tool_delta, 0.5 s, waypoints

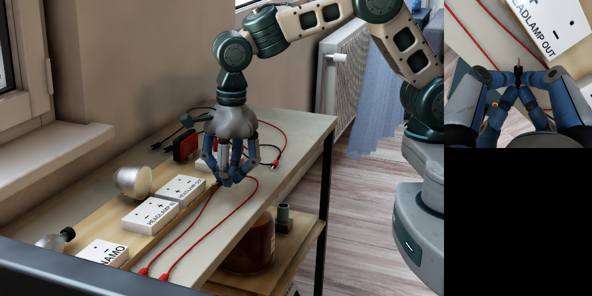R 18 516 1137, 0 100 0, 31 0 95, 12, tips 0 -18 157, 18 0 157, 0 13 155, -12 0 155. Base. Camera 576, 0 37 93, 100 0 0

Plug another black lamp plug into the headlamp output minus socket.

R515380494500500486488t500504498i494500497m500498499r501500500 B500500500
